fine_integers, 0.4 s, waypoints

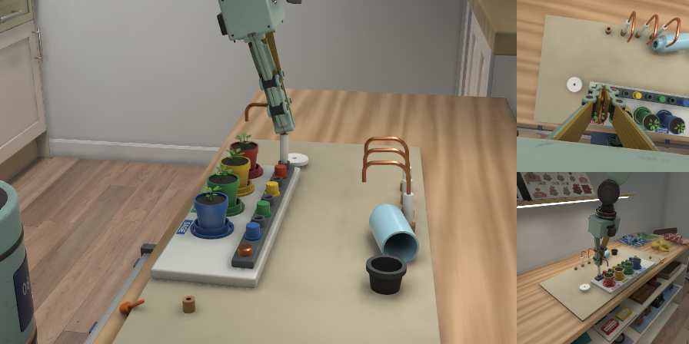R 611 6 996, 25 -9 -97, -35 -94 0, 5. Base. Camera 347 -1257 1412, 16 91 -37, 98 -17 -1
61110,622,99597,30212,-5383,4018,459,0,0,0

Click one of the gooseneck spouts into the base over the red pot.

61206,615,98193,30279,-5402,3972,0,-4,-14,-1
